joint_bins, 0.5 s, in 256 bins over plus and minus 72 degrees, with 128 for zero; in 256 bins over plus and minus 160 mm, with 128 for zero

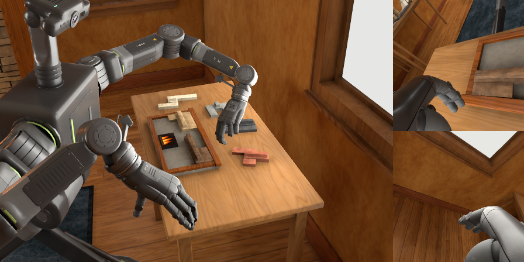R joints 134 79 -101 133 -97 83 -126, 409 -297 296, 0 -1 -100, 100 0 0, 96, tips 15 -12 123, 21 106 124, 4 106 125, -13 107 122, -28 104 102. L joints 103 55 -114 77 -45 80 74, 481 314 92, 0 0 -100, 45 89 0, 41, tips 15 -18 125, 23 -75 125, 7 -75 126, -10 -40 64, -22 -40 58. Torso joints 243. Base. Camera 601 -919 910, -15 83 -54, 99 15 -4

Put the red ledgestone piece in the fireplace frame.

128 128 128 128 128 128 128 255 128 128 128 128 128 128 128 128 128 128 128 128 128 128 128 118 115 132 98 137 114 146 110 128 128 128 128 128 128 128 128 128 128 128 129 128 128 129 128 128 128 128
